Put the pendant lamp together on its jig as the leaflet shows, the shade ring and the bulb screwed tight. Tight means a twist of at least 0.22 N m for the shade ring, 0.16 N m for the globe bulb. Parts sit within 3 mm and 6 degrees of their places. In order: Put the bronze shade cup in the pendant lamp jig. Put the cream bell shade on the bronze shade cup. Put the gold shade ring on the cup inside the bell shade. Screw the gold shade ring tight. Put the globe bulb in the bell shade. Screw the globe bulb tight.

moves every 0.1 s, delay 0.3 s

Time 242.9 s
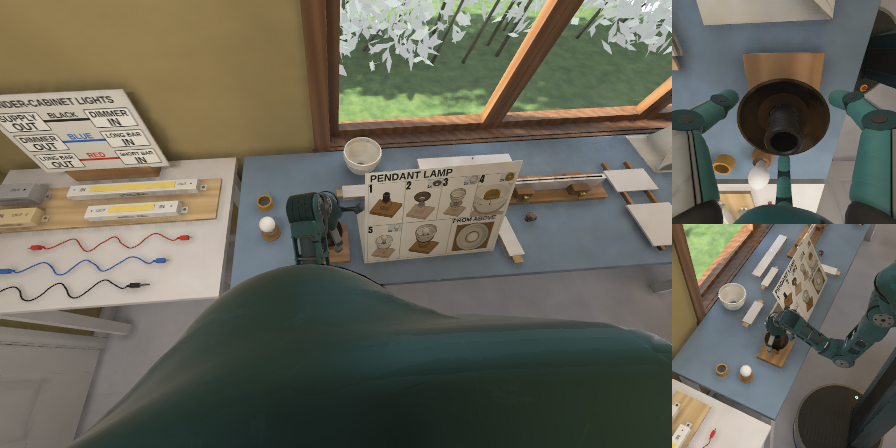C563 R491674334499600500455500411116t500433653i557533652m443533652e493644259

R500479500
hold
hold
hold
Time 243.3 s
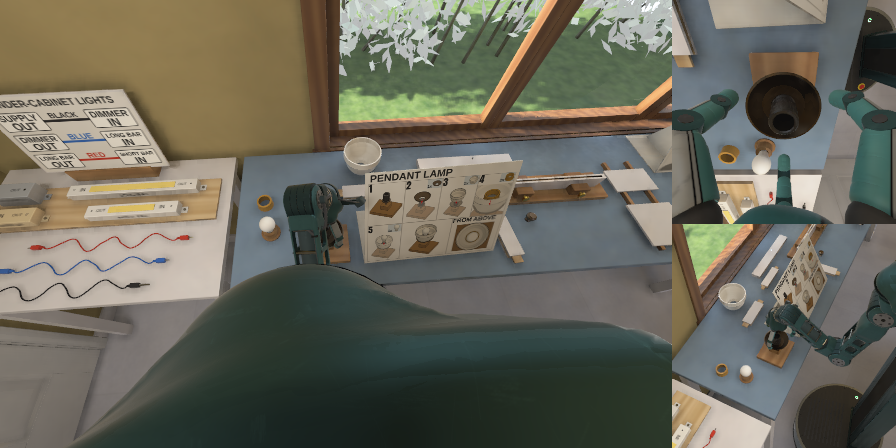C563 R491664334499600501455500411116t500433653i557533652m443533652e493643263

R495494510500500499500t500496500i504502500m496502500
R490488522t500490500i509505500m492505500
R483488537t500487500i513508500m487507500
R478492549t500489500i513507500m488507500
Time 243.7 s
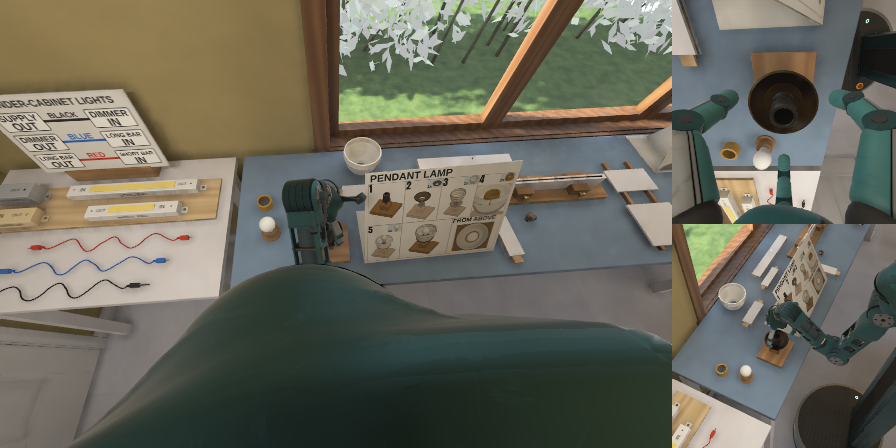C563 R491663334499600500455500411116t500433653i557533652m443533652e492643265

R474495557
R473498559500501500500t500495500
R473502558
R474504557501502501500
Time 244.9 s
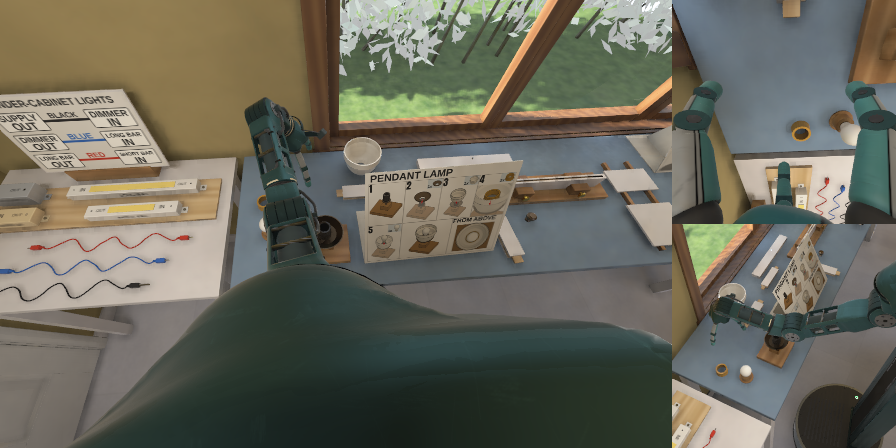C563 R467663387501600499452499412148t500415653i573542652m427542653e477612309

B500500499
B503500492
B508500478
R501501501 B514500462
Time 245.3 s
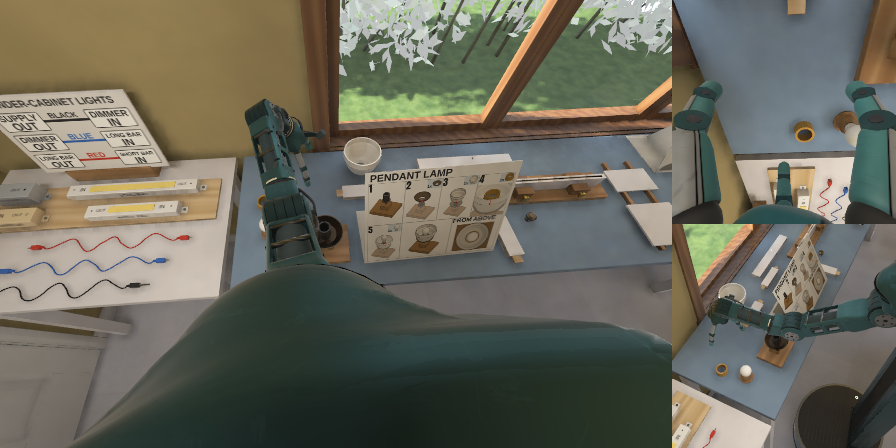C563 R467664388500600500452500412148t500415653i573542652m427542653e477612310

R502502502 B519499448
B522499438
R502501502 B525498431
R502500500500501500500 B527498427
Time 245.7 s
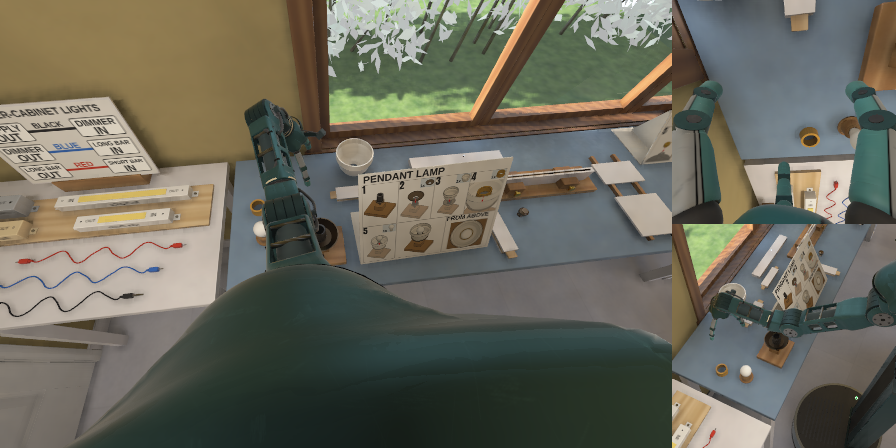C562 R467664389501600501452501412148t500415653i573542652m427542653e477612311

B527498427
R500500500 B525498432
B523499438
B519499449
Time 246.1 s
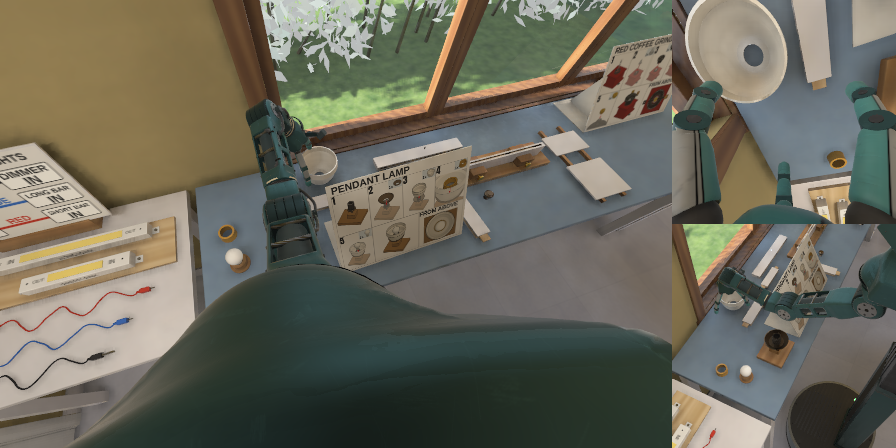C563 R468664389501600500452501412148t500415653i573542652m427542653e477612310

R499499499 B514499462
B508500476
R498498498
R498499497500499500500
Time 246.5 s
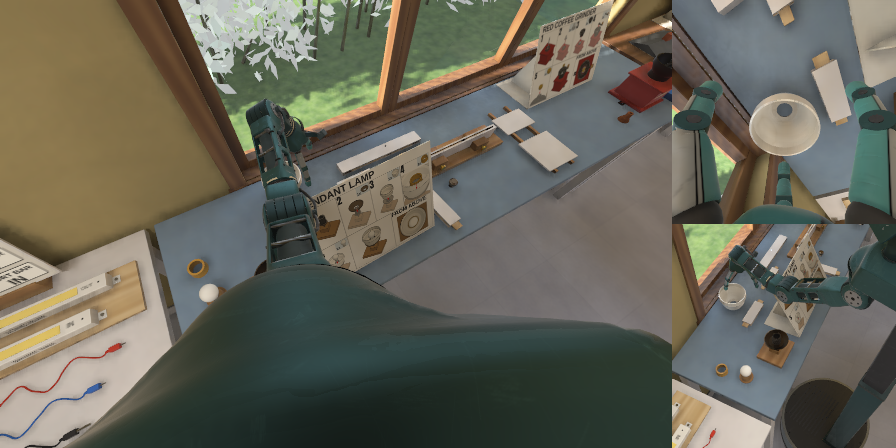C563 R468664388500600500451500413148t500415653i573542652m427542653e477612309

hold
R500500500500500500500
hold
hold
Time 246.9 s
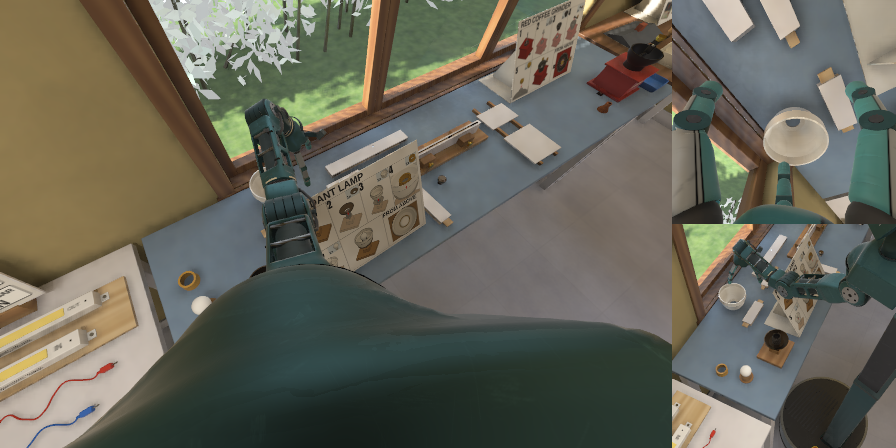C563 R467664388500600500452500412148t500415653i573542652m427542653e477612310

hold
hold
R485503495500497500500
R470508491500494500500
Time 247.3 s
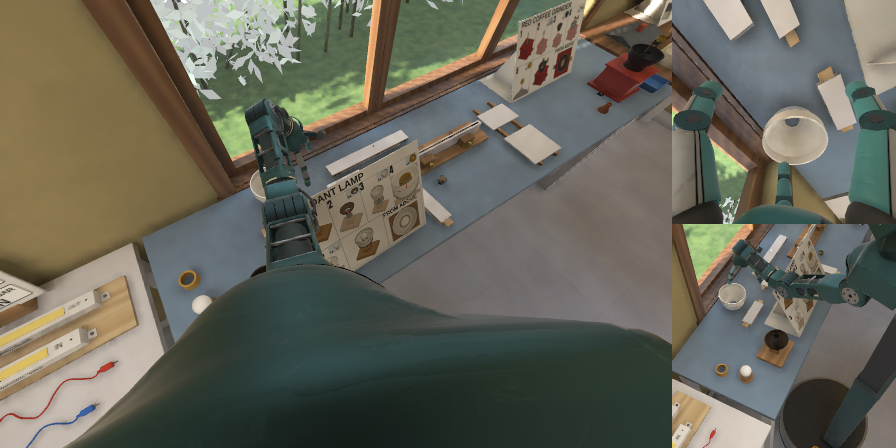C563 R467664388500600500452500412148t500415653i573542652m427542653e477612309

R461511489500492500500
R459510489500492500500
R464509490500493500500
R474506492500495500500
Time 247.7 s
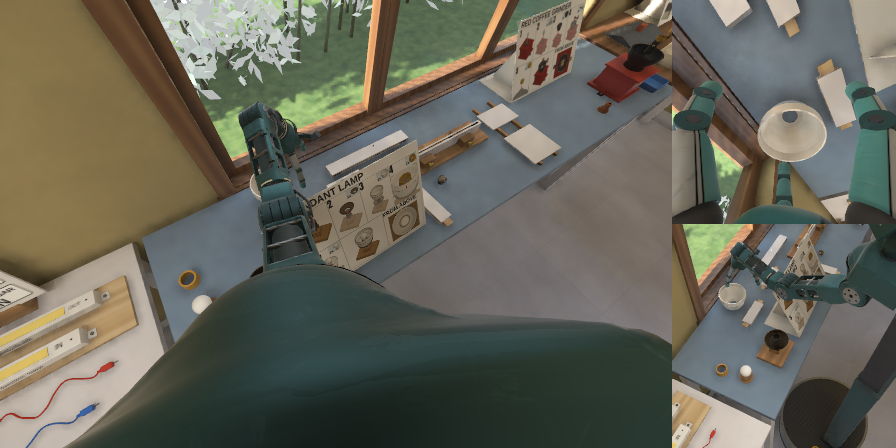C563 R461666387500600500456500410148t500415653i573542652m427542653e474612309

R486503496500497501500
hold
hold
hold
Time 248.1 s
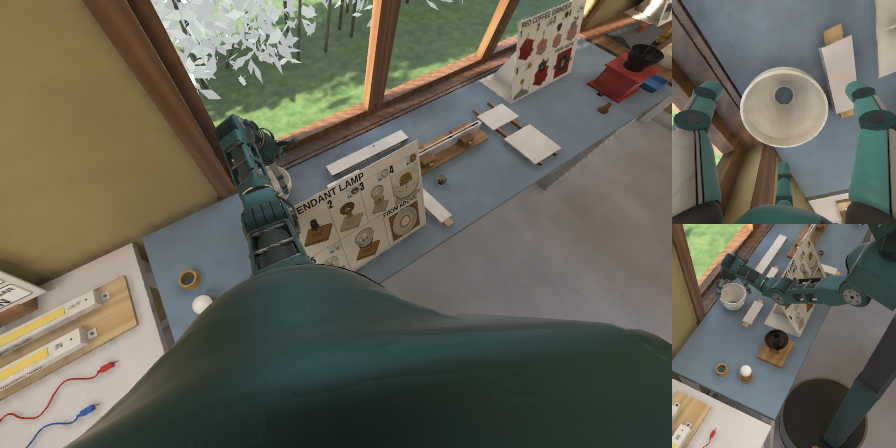C563 R447669383501600500465500406148t500415653i573542652m427542653e468612306

R500514499
R499526499
R500528500
R500521501
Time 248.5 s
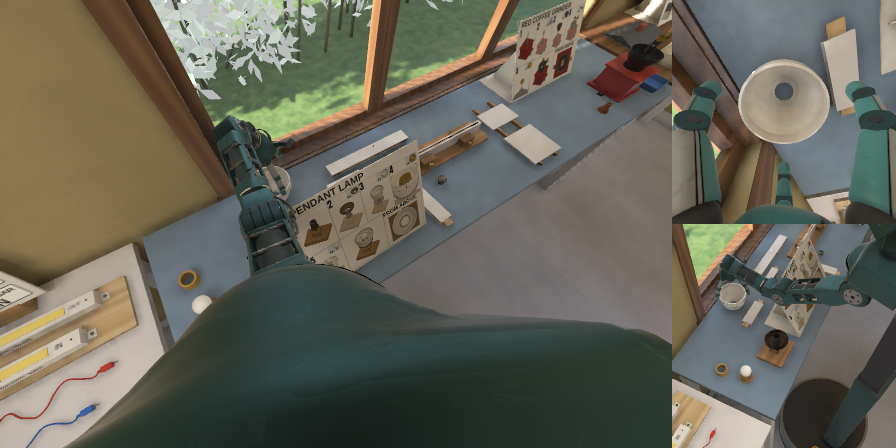C563 R445670382500600500466500406148t500415653i573542652m427542653e467612306

R500512500
hold
hold
hold
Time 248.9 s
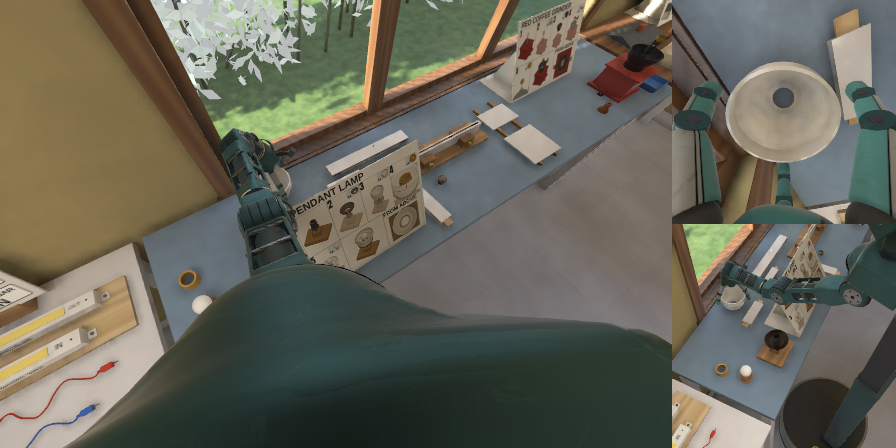C563 R445680382500600500466500406148t500415653i573542652m427542653e467611307

Rt500503500i497498500m502499500
Rt500505500i495497500m504498500
Rm504498500
Rt500504500i496498500m504498500
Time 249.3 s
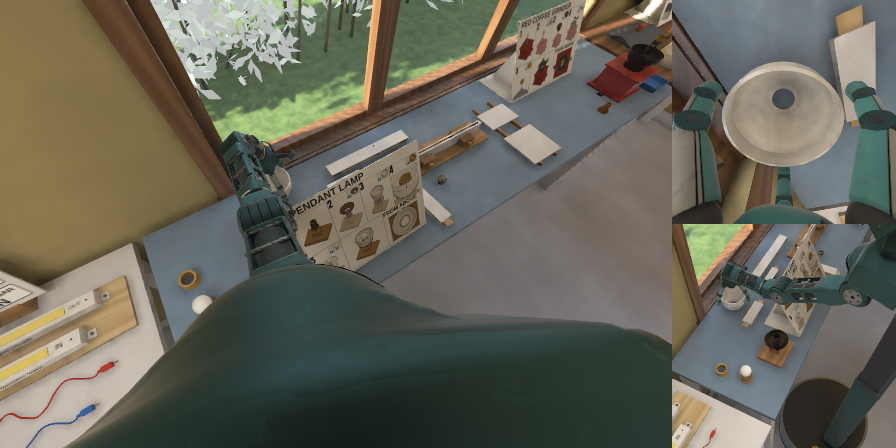C563 R445681382500600500466500406148t500415653i573542652m427542653e466610307

Rt500503500i496498500m504498500
Ri496498500
Rt500503500i496498500m503498500
Ri496498500m503498500
Rt500503500i496498500m503498500
Rt500503500i501500500m503498500
Rt500501500i498499500m502499500
Rt500505501i491495502m508496502
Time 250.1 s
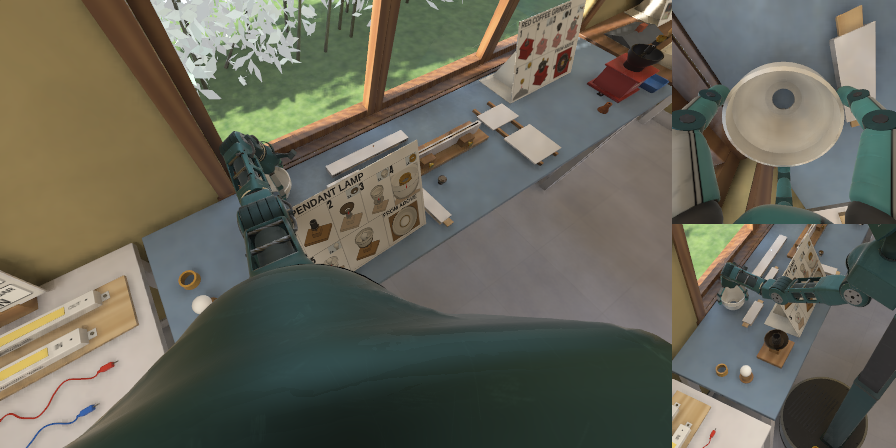C563 R445681382500600500466500406131t500425653i563536653m436537653e466611307

Rt500510502i484491502m514492502
Rt500512502i483490502m516491502
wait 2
R500483501
R500465500
R500449499500499500500
R502441496500497500500
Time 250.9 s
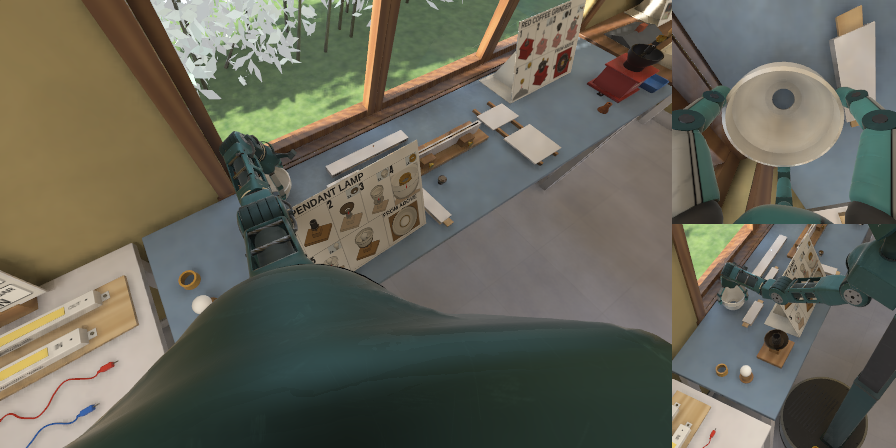C563 R445680382500600500466500406128t500426653i562536653m438536653e466611307

R502441494500497500500
R504449491500497500500
R504461488
R505473487499499500500
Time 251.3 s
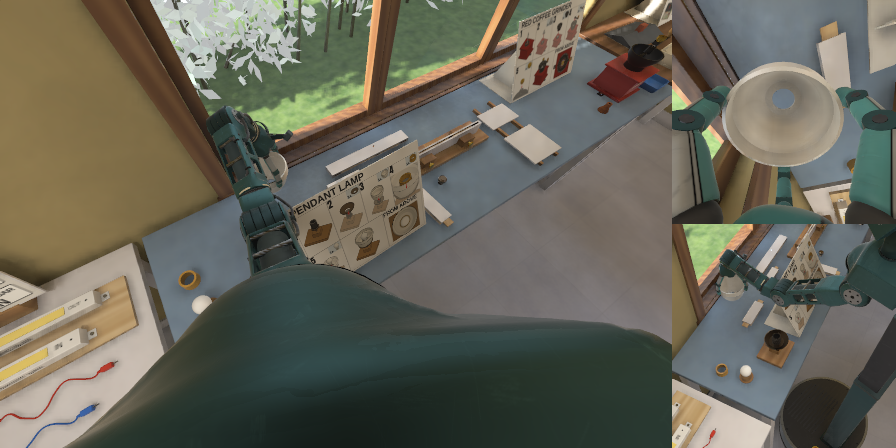C563 R445659381500600501468501405128t500426653i562536653m438536653e467613305

R503486491
hold
hold
hold
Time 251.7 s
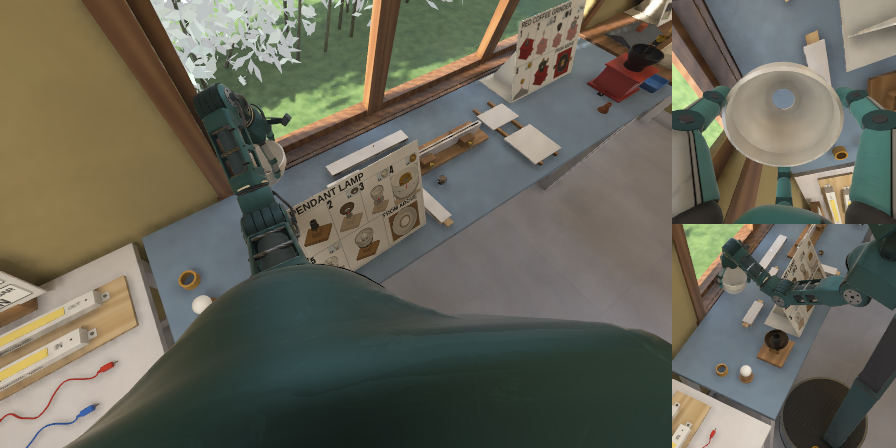C563 R447644377500600501470500404128t500426653i562536653m438536653e468614305

B499500501
B494500510
B484500526
R499497497 B474499545
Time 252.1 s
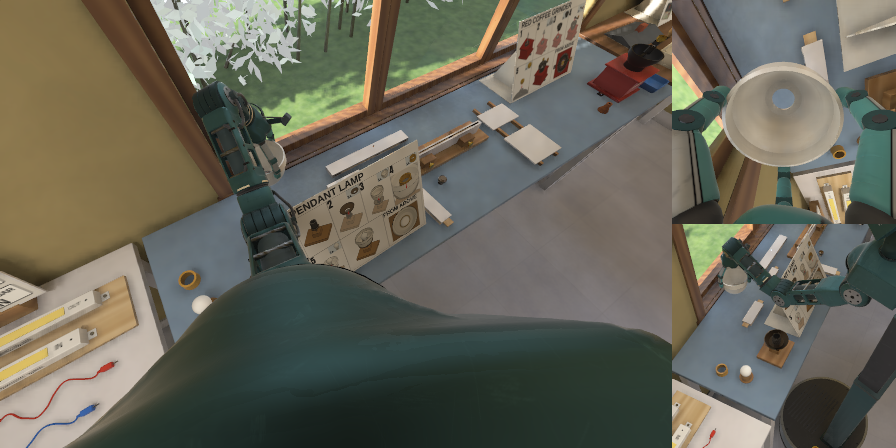C563 R447644376500600500470500404128t500426653i562536653m438536653e468614305

B466498559
R498496494501499500500 B461497566
B460498565
B464498558
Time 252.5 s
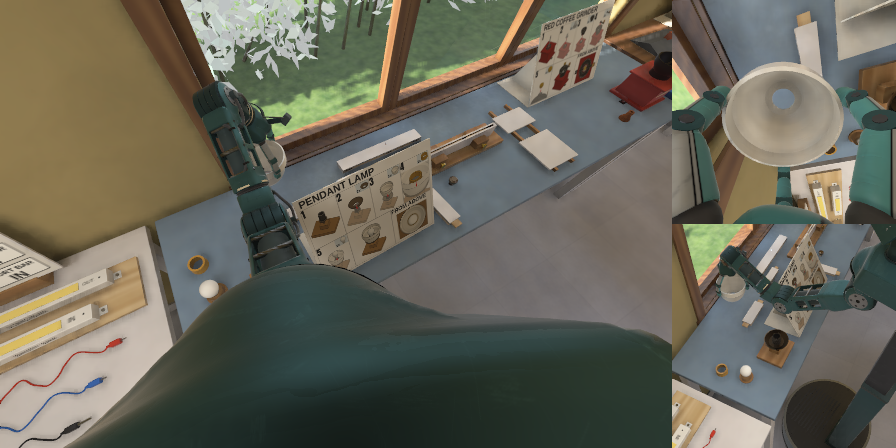C563 R447645376500600499470499404128t500426653i562536653m438536653e469613306

B472499546
B482499530
R501501504
R501501504
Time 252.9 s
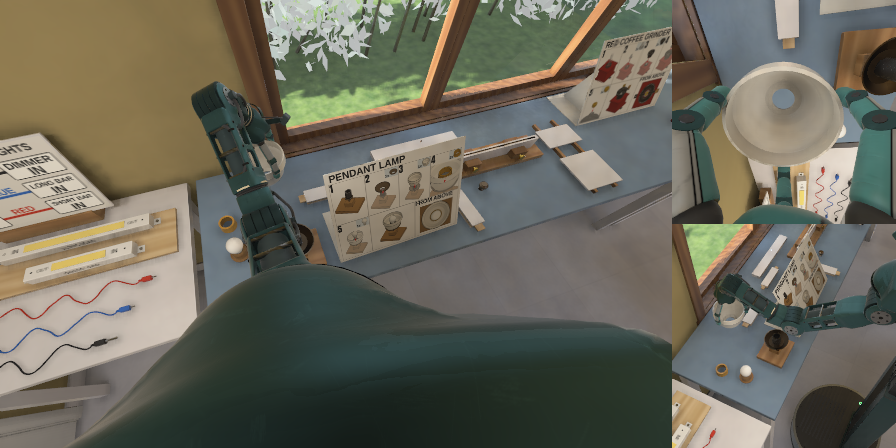C562 R447644376500600500471500404128t500426653i562536653m438536653e469614308

hold
R501500501
hold
hold
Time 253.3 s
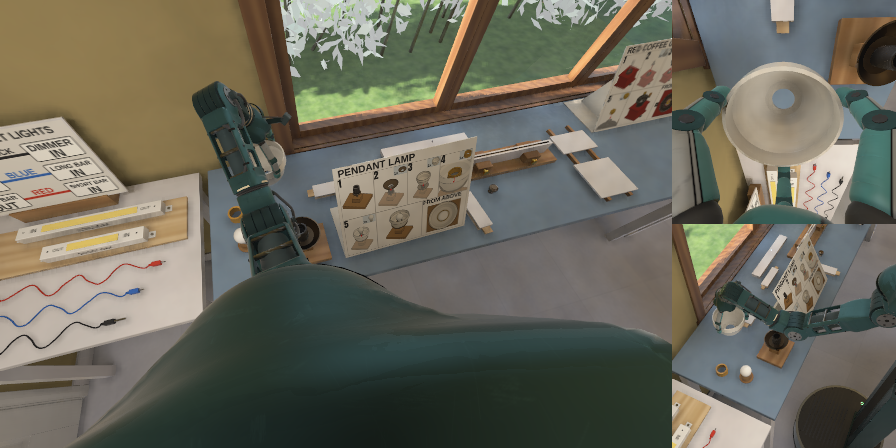C563 R447644376500600500471500404128t500426653i562536653m438536653e468614304

hold
hold
R507498490
R515496477500499500500
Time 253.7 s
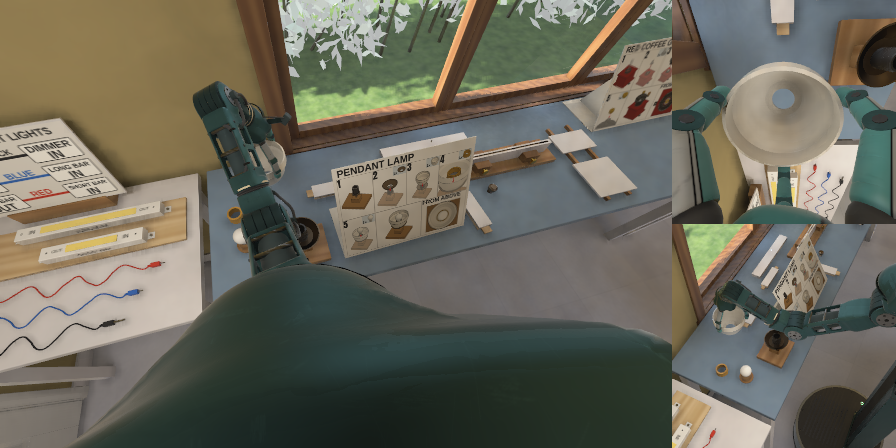C563 R447644376500600500471500404128t500426653i562536653m438536653e468614305

R522494465
R526493458500499500500
R529494454499499499500
R531495452499499499500
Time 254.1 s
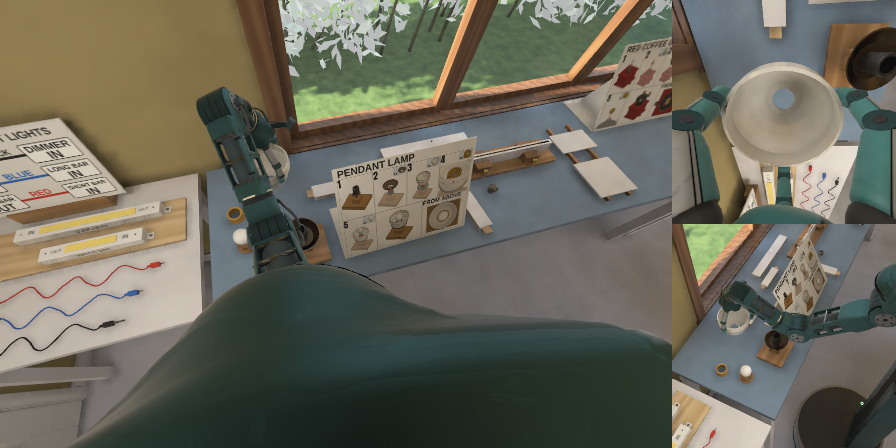C563 R451643370500600500472500404128t500426653i562536653m438536653e470618301

R530497454
R528499457
R524500462
R520502467
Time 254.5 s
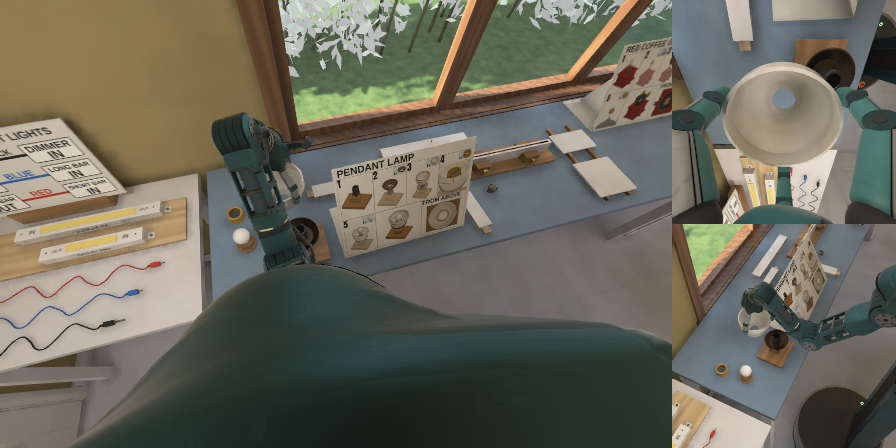C563 R463641351500600501473501404128t500426653i562536653m438536653e476629291

R515507476
R511510484499501500500
R506506492
R502501497
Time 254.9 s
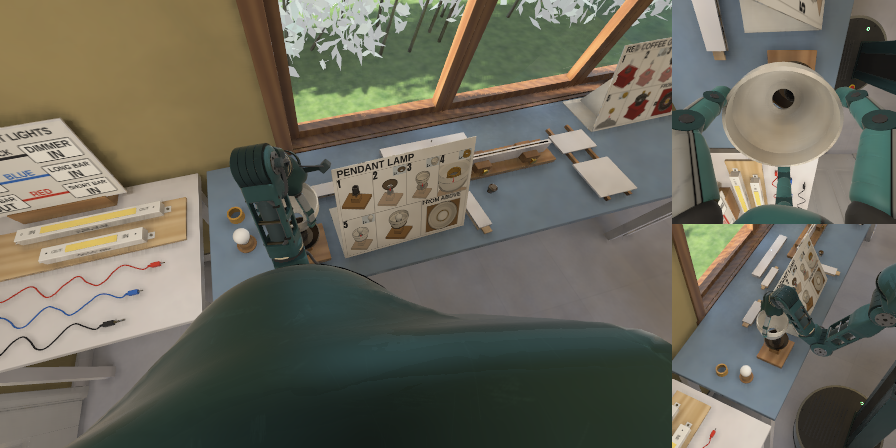C563 R472642336500600501473501404128t500426653i562536653m438536653e482636281

hold
hold
R499501500
R498502499
R498502499
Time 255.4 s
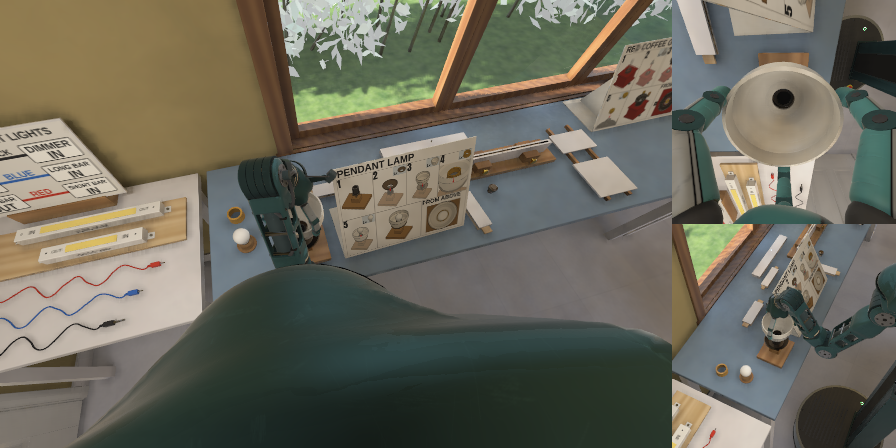C563 R475644332500600500472500404128t500426653i562536653m438536653e484638276

R499502500
R500505500
R500508500
R500511499
